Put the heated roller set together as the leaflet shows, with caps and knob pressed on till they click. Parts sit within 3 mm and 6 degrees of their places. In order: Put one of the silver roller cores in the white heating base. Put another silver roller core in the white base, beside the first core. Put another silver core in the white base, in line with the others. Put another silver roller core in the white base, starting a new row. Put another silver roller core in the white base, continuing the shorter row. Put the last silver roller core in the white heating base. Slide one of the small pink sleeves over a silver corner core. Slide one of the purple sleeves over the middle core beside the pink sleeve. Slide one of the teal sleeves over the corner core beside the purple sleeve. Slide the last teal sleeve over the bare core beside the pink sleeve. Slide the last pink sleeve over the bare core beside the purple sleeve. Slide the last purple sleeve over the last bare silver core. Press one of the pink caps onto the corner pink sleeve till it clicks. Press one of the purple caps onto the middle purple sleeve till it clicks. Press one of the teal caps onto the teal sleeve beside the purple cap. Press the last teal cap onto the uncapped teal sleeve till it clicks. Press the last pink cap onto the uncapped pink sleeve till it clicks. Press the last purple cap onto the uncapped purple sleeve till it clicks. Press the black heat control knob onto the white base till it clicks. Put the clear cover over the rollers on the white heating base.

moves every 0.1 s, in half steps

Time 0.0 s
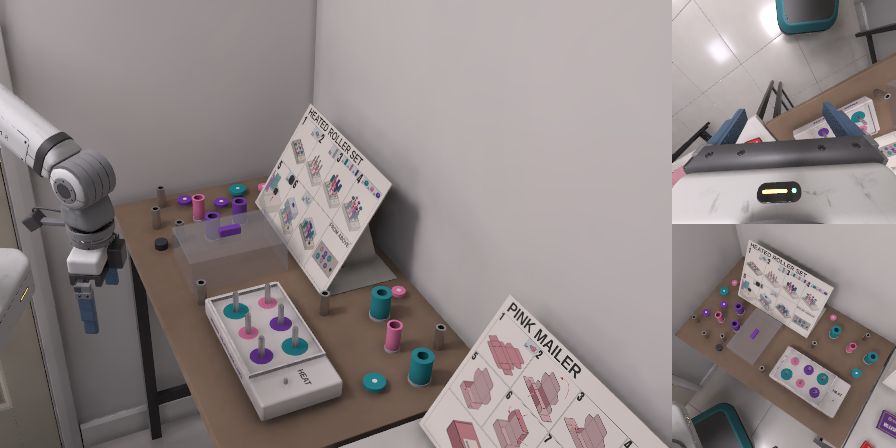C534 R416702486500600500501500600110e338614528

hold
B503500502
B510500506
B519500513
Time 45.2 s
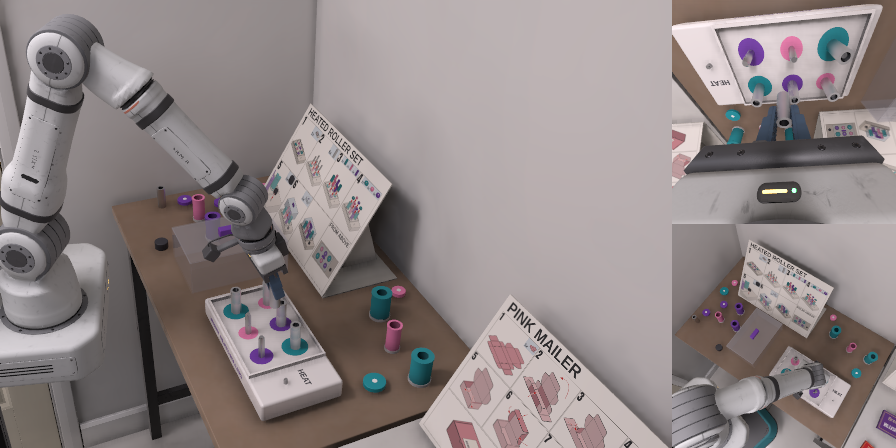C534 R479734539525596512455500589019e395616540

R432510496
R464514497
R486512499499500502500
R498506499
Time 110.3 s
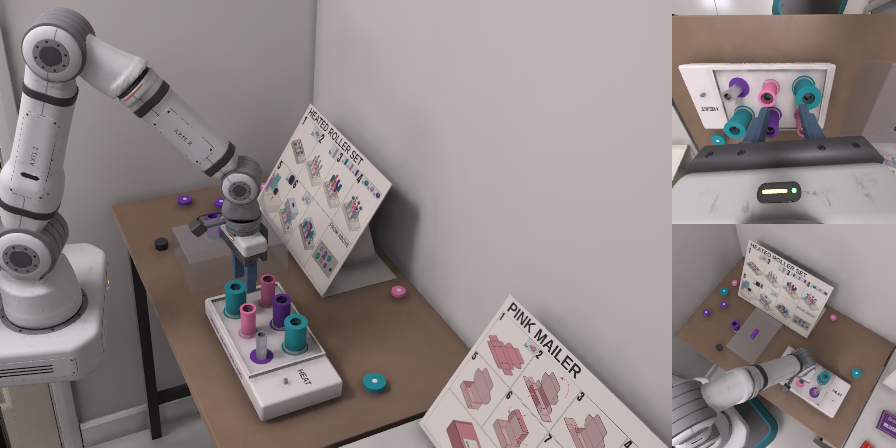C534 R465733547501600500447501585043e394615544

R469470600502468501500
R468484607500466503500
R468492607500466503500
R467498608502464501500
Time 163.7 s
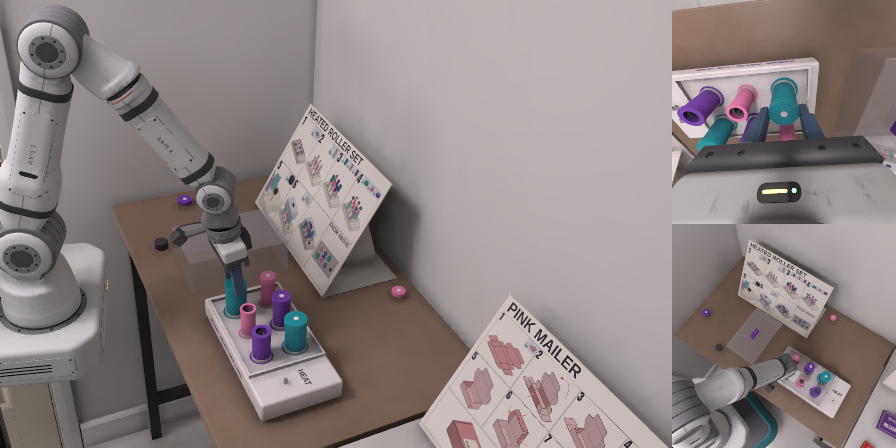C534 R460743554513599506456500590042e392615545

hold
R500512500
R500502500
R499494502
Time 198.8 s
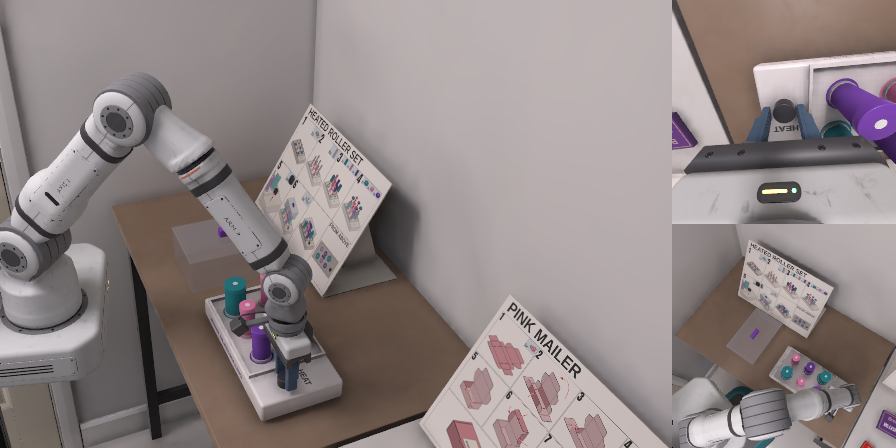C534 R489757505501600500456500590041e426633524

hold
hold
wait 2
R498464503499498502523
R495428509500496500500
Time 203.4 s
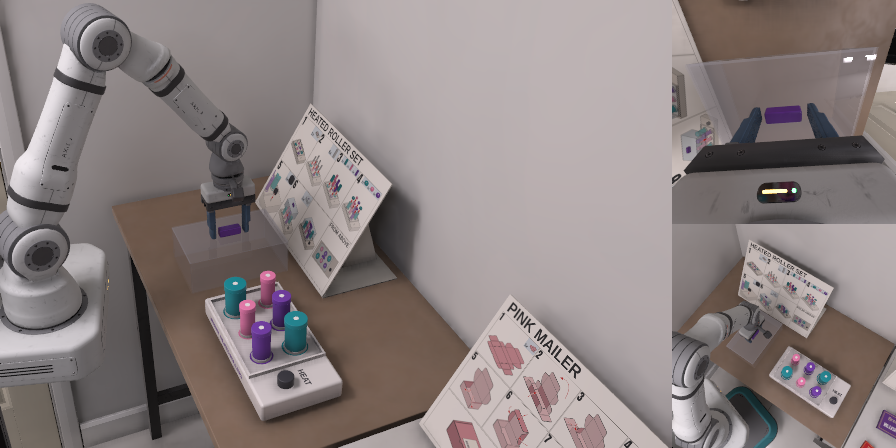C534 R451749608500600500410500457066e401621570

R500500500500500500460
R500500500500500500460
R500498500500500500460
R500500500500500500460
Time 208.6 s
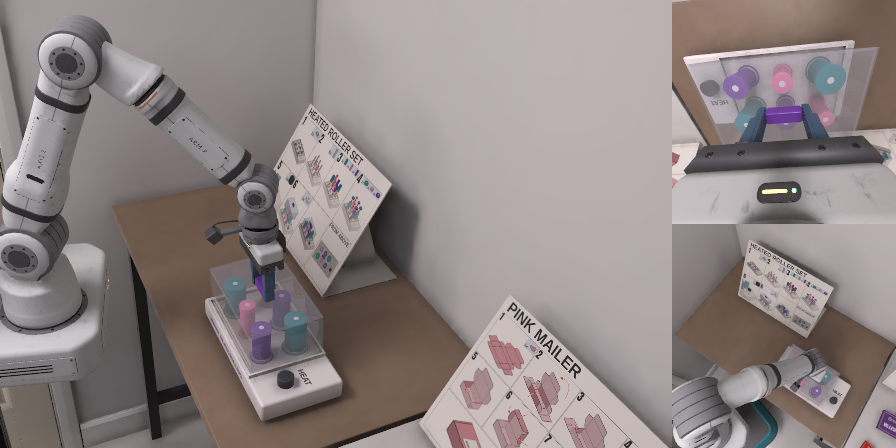C534 R475735541504600502456500590049e401617542

R496506499
R492502497
R497502498498500503500
R504504501498500506500
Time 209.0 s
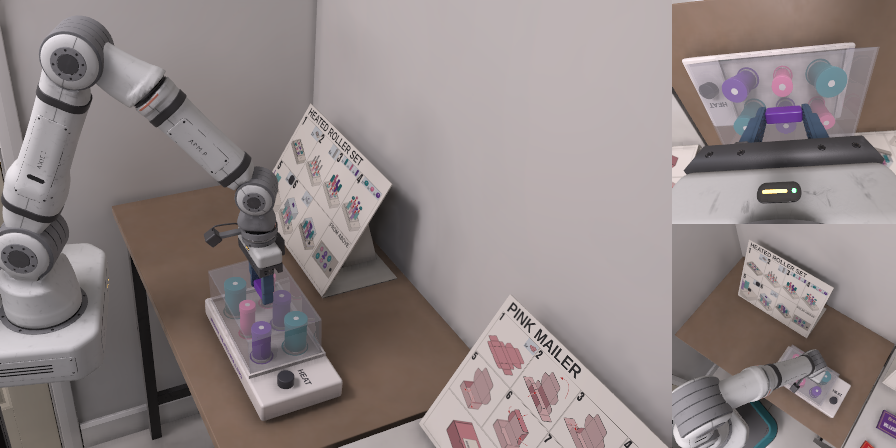C534 R475737541503600501456500590049e402618542

R506506502497500508500
R505506504
hold
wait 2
R500502500500500500511
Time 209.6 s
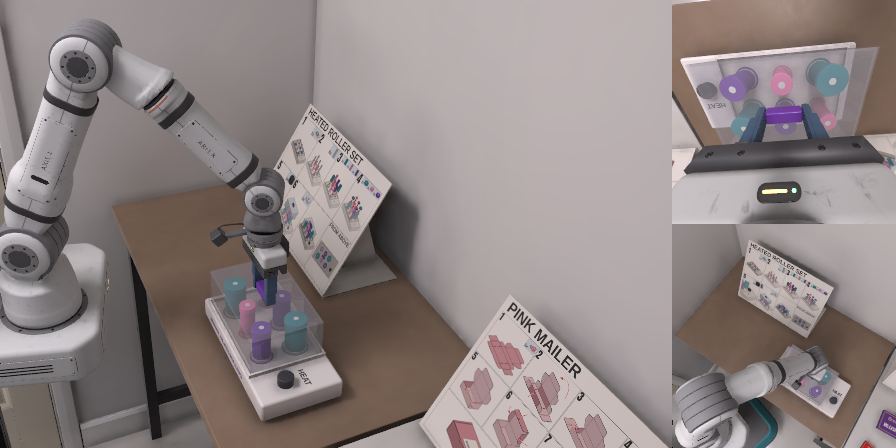C534 R476738542500600500456500590049e405619543

hold
hold
hold
hold
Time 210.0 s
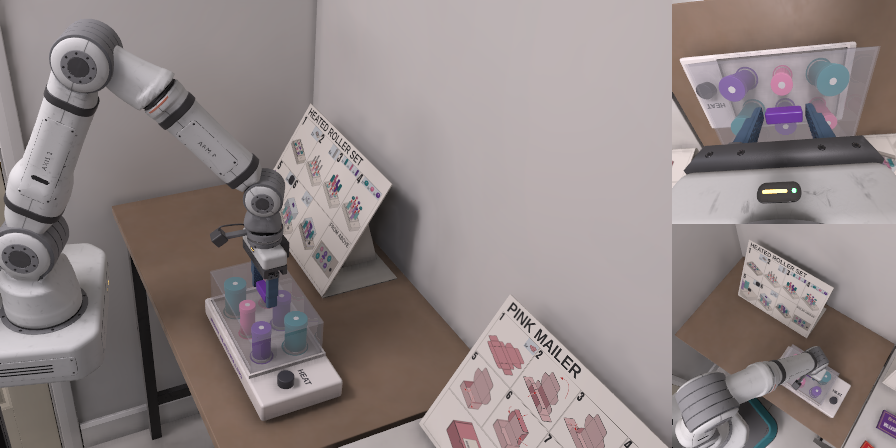C534 R476738542500600500456500590060e405619543

hold
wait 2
R498466499
R498430499
R490410500
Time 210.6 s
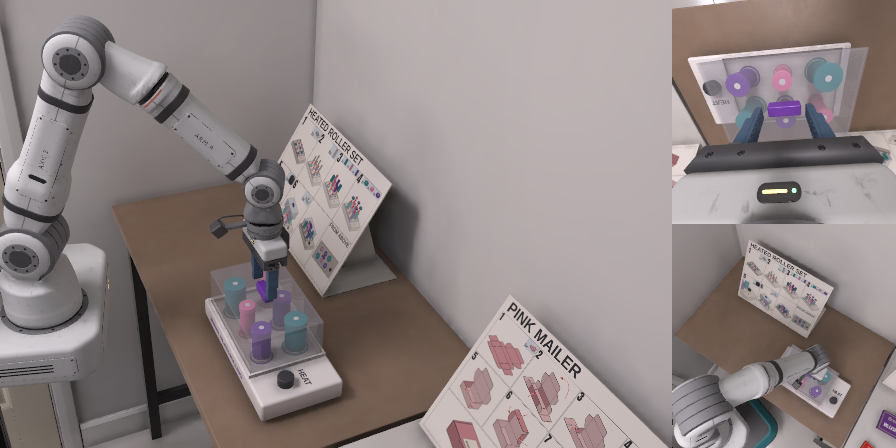C534 R475731541500600500456500590060e400617543

R482406501
R470410502
R462422501
R467448500
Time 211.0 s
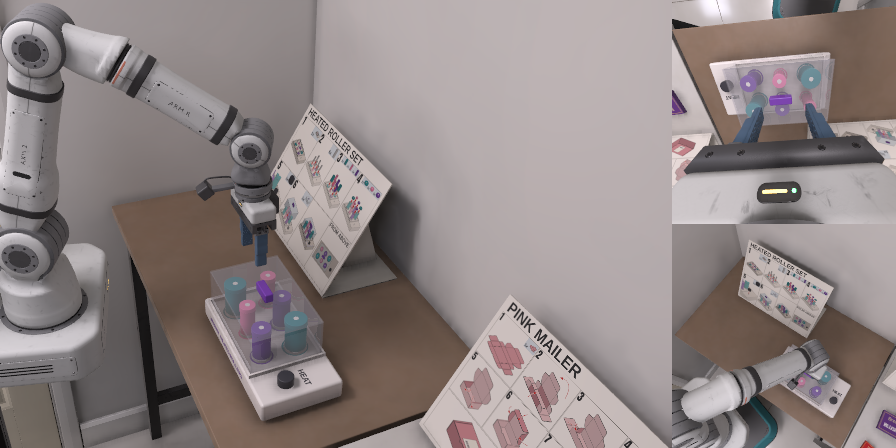C534 R470712542501600500456500590060e385613543

R480474500
R493490499
hold
hold
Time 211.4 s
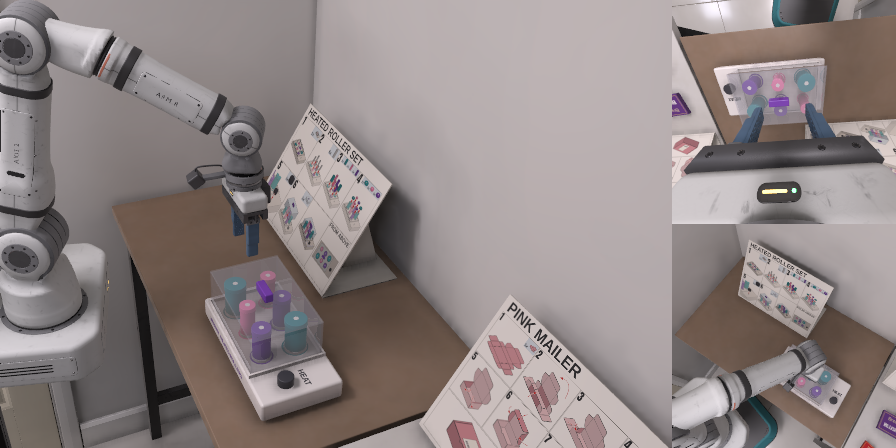C534 R467708542500600500456500590060e381612543

hold
hold
hold
hold
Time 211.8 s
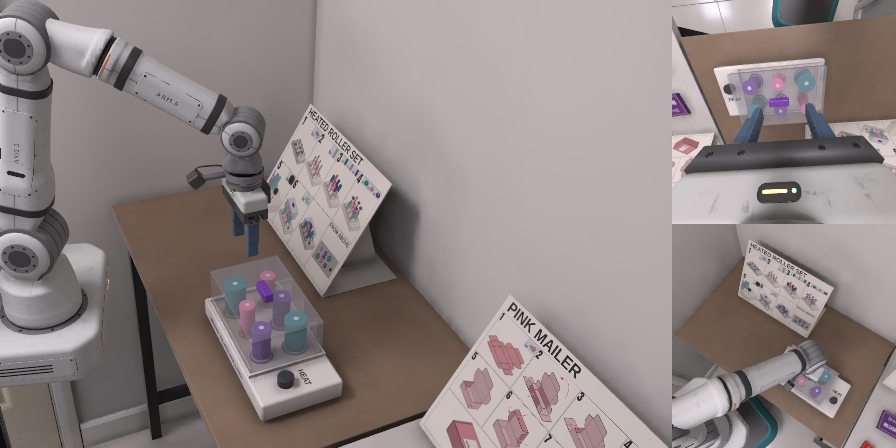C534 R467708542500600500456500590060e381612543

hold
hold
hold
hold
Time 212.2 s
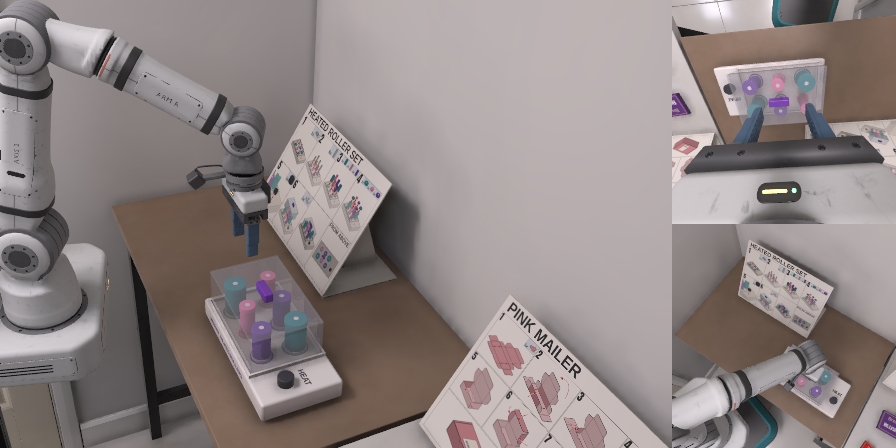C534 R467708542500600500456500590060e381612543

done
